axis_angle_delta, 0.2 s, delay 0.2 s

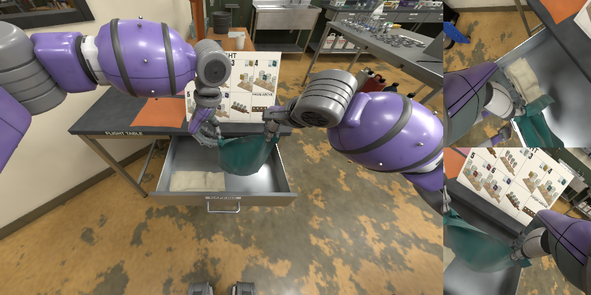R 473 -142 1004, 0 5 -100, 100 -1 0, 0, tips 14 42 126, 22 51 126, 3 50 126, -13 47 122. L 480 20 994, 1 -48 -88, 5 -88 48, 0, tips 15 -36 125, 22 -49 125, 3 -47 126, -12 -47 122. Base. Head 0 50. Camera 155 0 1331, 64 0 -77, 0 -100 0

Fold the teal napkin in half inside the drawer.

right position: -3.2 4.5 -0.9; rotation: -0.97 0.20 0.13 2.0; thumb: 0.2 1.6 -0.5; index: -0.1 -0.9 -0.4; middle: 0.1 -0.5 -0.2; ring: 0.0 0.0 0.0
left position: -3.3 4.3 -1.8; rotation: -0.84 -0.02 -0.55 11.0; thumb: 0.1 -1.4 -0.4; index: -0.1 0.8 -0.3; middle: 0.1 0.4 -0.2; ring: 0.0 -0.1 0.0
